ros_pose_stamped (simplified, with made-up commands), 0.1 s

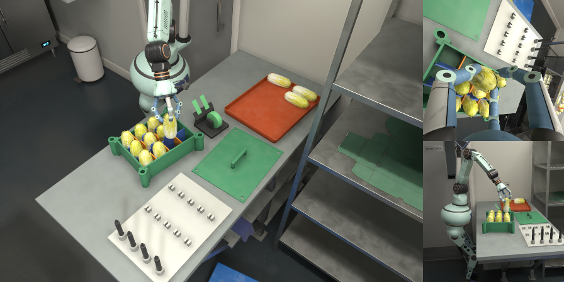R 408 -412 241, 46 -32 -83, -12 -95 30, 42, tips 0 -34 147, 17 10 143, -29 17 147. Base. Camera 1125 -1050 1152, -42 53 -74, 78 63 1
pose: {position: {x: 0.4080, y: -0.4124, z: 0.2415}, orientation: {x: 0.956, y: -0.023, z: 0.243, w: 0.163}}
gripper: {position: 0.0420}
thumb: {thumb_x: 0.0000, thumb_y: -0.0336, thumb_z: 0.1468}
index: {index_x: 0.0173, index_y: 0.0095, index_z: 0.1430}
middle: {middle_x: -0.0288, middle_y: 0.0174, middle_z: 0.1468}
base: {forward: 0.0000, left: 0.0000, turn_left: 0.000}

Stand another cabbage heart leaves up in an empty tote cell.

pose: {position: {x: 0.4075, y: -0.4123, z: 0.2305}, orientation: {x: 0.948, y: -0.023, z: 0.263, w: 0.177}}
gripper: {position: 0.0271}
thumb: {thumb_x: 0.0000, thumb_y: -0.0236, thumb_z: 0.1438}
index: {index_x: 0.0173, index_y: 0.0099, index_z: 0.1430}
middle: {middle_x: -0.0197, middle_y: 0.0041, middle_z: 0.1425}
base: {forward: 0.0000, left: -0.0001, turn_left: 0.000}
